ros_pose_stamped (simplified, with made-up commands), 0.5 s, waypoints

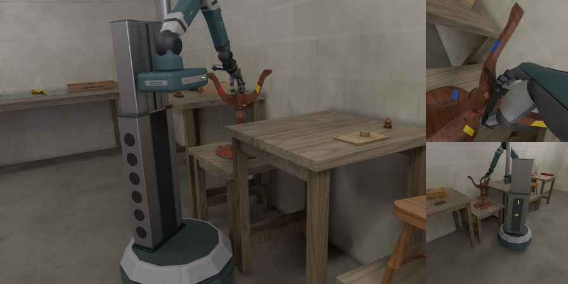R 121 539 923, 1 3 -100, 13 99 3, 71, tips 17 11 125, 23 97 126, 6 97 125. Base. Camera 922 -1226 1154, -47 85 -26, 88 47 -6
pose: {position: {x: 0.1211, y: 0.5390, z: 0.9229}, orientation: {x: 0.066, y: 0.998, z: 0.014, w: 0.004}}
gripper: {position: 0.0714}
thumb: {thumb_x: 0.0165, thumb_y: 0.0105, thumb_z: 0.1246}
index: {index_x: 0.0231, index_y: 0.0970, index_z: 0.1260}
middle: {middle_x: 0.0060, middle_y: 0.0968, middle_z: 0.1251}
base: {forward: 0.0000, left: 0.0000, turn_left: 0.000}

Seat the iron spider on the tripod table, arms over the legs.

pose: {position: {x: 0.1210, y: 0.5434, z: 0.9209}, orientation: {x: 0.066, y: 0.998, z: 0.012, w: 0.003}}
gripper: {position: 0.0805}
thumb: {thumb_x: 0.0153, thumb_y: 0.0055, thumb_z: 0.1247}
index: {index_x: 0.0239, index_y: 0.0999, index_z: 0.1258}
middle: {middle_x: 0.0061, middle_y: 0.1017, middle_z: 0.1249}
base: {forward: -0.0004, left: 0.0000, turn_left: 0.000}
